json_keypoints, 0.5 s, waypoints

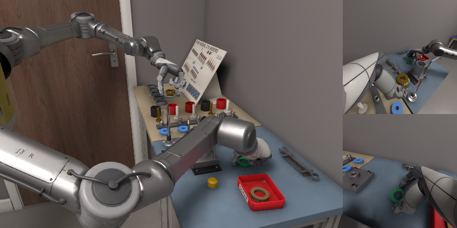R 830 -126 17, -3 50 -87, 100 0 -3, 36, tips 13 14 134, 16 86 136, 7 47 80, -11 44 71. L 650 129 179, -22 -60 -77, -94 33 0, 29, tips 13 -17 134, 17 -75 136, 7 -48 68, -11 -47 60. Base. Camera 444 -740 500, 21 89 -42, 97 -24 -2
{"right": {"points": [833.1, -186.2, 120.6, 801.8, -126.4, 17.5, 858.1, -126.2, 15.9], "thumb": [12.6, 14.0, 134.2], "index": [16.5, 86.2, 135.6], "middle": [7.0, 47.0, 80.4], "ring": [-10.6, 43.7, 71.3]}, "left": {"points": [675.8, 201.8, 270.8, 627.1, 137.4, 178.8, 672.8, 121.2, 178.7], "thumb": [13.0, -16.8, 134.0], "index": [17.3, -75.0, 135.6], "middle": [6.7, -48.1, 67.9], "ring": [-10.6, -46.5, 60.5]}, "base": [0.0, 0.0, 0.000]}

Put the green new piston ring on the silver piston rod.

{"right": {"points": [833.4, -186.3, 119.5, 806.4, -126.6, 16.2, 853.5, -126.4, 14.8], "thumb": [13.8, 18.5, 134.2], "index": [16.7, 76.3, 135.6], "middle": [7.0, 47.0, 80.5], "ring": [-10.6, 43.9, 71.0]}, "left": {"points": [676.0, 201.8, 271.0, 634.4, 134.9, 178.9, 665.8, 123.8, 178.9], "thumb": [13.0, -28.8, 132.0], "index": [17.9, -63.5, 133.1], "middle": [6.7, -48.0, 67.9], "ring": [-10.6, -46.6, 60.5]}, "base": [0.0, 0.1, 0.000]}
